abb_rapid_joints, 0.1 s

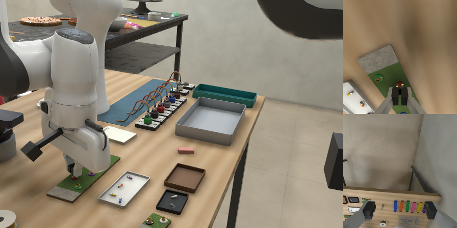R joints 0 20 0 105 0 55 0, 694 -360 241, 0 0 -100, 0 -100 0, 80. L joints 114 29 -37 144 62 21 82, 228 -36 30, -2 -4 -100, -87 49 0, 4. Camera 575 -658 444, -21 90 -37, 97 25 7
T_ROB_R: MoveAbsJ [0.0,20.0,-0.1,105.3,0.0,54.7,0.0], vmax, fine, tool0;
T_ROB_R: g_MoveTo 80.0;
T_ROB_L: MoveAbsJ [114.1,28.9,-37.4,143.7,61.7,21.2,81.8], vmax, fine, tool0;
T_ROB_L: g_MoveTo 4.0;

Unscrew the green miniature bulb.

T_ROB_L: MoveAbsJ [115.6,29.5,-38.5,143.7,63.1,21.5,89.5], vmax, fine, tool0;
